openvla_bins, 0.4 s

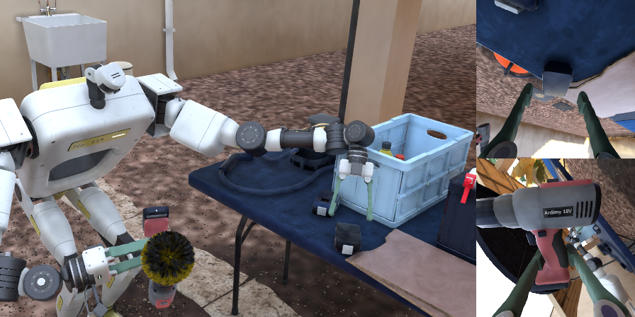R -176 199 1127, 91 -24 32, -13 58 81, 44. L 341 168 1526, -15 98 -15, 98 12 -18, 98. Camera 849, 4 -91 -40

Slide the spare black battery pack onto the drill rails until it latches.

128 128 128 128 128 128 69 124 155 123 128 125 128 201
